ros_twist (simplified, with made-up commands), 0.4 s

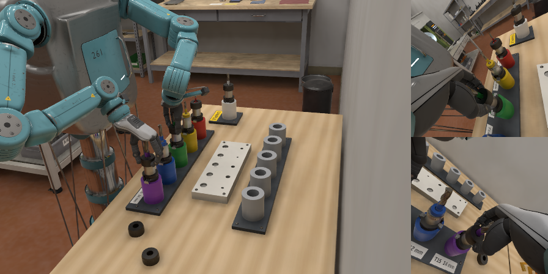R 324 -197 149, 0 0 -100, 99 -14 0, 30, tips 5 25 124, 25 71 126, 7 69 125. L 323 4 150, 0 1 -100, 69 -72 0, 33, tips 14 -22 124, 24 -71 125, 6 -70 125. Base. Camera 805 -1007 702, -31 83 -47, 95 32 -6

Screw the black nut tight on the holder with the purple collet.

right_twist: {linear: {x: -0.001, y: -0.001, z: 0.002}, angular: {x: 0.00, y: 0.01, z: -0.50}}
right_gripper: {position: 0.011}
right_thumb: {thumb_x: 0.006, thumb_y: 0.004, thumb_z: -0.002}
right_index: {index_x: -0.002, index_y: -0.006, index_z: -0.003}
right_middle: {middle_x: -0.001, middle_y: 0.003, middle_z: 0.000}
left_twist: {linear: {x: 0.000, y: 0.000, z: 0.000}, angular: {x: 0.00, y: 0.00, z: 0.00}}
left_gripper: {position: 0.018}
left_thumb: {thumb_x: 0.000, thumb_y: 0.000, thumb_z: 0.000}
left_index: {index_x: 0.000, index_y: 0.000, index_z: 0.000}
left_middle: {middle_x: 0.000, middle_y: 0.000, middle_z: 0.000}
cmd_vel: {linear: {x: 0.000, y: 0.000}, angular: {z: 0.000}}
